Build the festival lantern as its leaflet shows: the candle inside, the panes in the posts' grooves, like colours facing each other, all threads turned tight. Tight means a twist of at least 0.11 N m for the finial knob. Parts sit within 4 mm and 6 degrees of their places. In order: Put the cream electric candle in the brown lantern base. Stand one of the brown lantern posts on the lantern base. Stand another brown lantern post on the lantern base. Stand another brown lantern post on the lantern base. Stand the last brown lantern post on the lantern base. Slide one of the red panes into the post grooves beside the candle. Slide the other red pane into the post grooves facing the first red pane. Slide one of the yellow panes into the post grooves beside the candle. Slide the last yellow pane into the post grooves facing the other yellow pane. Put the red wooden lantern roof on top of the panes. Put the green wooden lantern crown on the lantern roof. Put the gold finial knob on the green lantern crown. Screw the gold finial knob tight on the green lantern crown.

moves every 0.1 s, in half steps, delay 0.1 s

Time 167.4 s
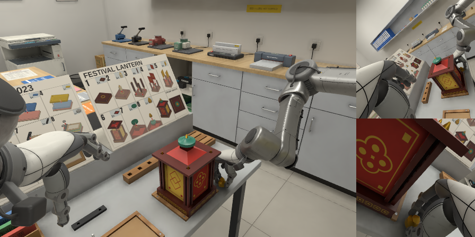C527 R536638408500600500437500578017t516533634i526567635m507565635r489544566e611562451 L459572329508594533478534409104t509510633i525388635m506387635r489387631e488520214

R501400498t501517495i498491497r500501497e496424507
R501392498t501517495r500501497e498418506
R498390499t501517495m500492497r500501497e503420505
R494390498t501517495e502420501
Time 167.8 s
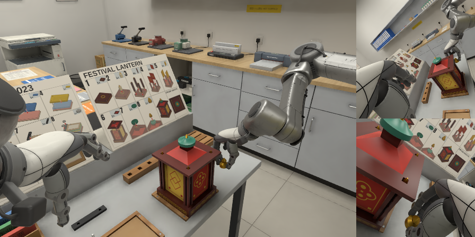C527 R536616408499600500437499578017t516533634i525566635m507565635r489545563e612545452 L459572329508594533478534409104t509510633i525388635m506387635r489387631e488520214

R488390495t501517495r500501498e494418492
R484404494500492500500t501517495
R482424493500478500500t501517495r500502499
R481440494500468500500t501517495
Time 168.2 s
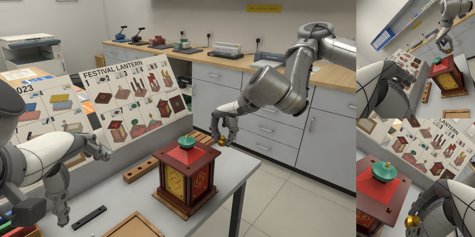C527 R532596407500600500431499573017t516533634i525566635m507565635r489546561e613530451 L459572329508594533478534409104t509510633i525388635m506387635r489387631e488521214

R481450494500464500500t501517495
R480454493500464500500t501517495
R475456492500464500500t501517495
R472458492500464500500t500517495
